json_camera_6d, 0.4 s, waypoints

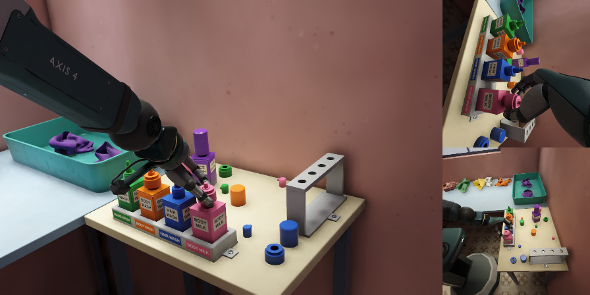R -31 85 771, 60 71 37, -16 -34 93, 39, tips 15 20 124, 23 74 126, 7 74 125. Base. Camera 1269, -7 -93 -35
{"arm": {"position": [-0.031, 0.085, 0.771], "rotation": [-0.783, 0.615, 0.091, -0.161, -0.343, 0.926], "gripper": 0.039, "thumb": [0.015, 0.020, 0.124], "index": [0.023, 0.074, 0.126], "middle": [0.007, 0.074, 0.125]}, "base": [0.000, 0.000, 0.000]}

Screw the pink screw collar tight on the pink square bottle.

{"arm": {"position": [-0.032, 0.085, 0.771], "rotation": [-0.871, 0.468, 0.147, -0.035, -0.357, 0.933], "gripper": 0.018, "thumb": [0.015, 0.023, 0.125], "index": [0.024, 0.069, 0.126], "middle": [0.007, 0.070, 0.126]}, "base": [0.000, 0.000, 0.000]}
